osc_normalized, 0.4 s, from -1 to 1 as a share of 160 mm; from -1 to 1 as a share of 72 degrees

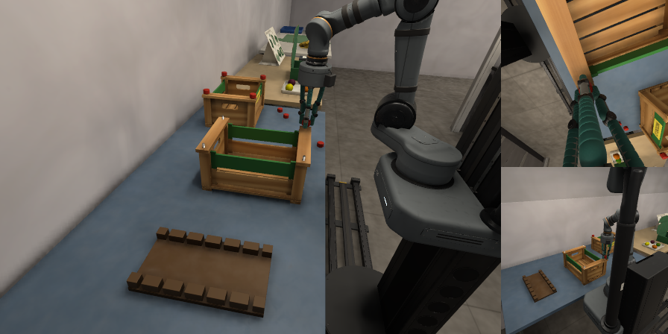R 385 -209 968, 0 0 -100, 91 42 0, 27. Base. Camera 397 684 1361, 17 -81 -56, -97 -22 3

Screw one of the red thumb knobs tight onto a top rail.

[0.000, 0.000, -0.033, 0.000, 0.000, 0.000, 1.00, 0.000, 0.000, 0.000]
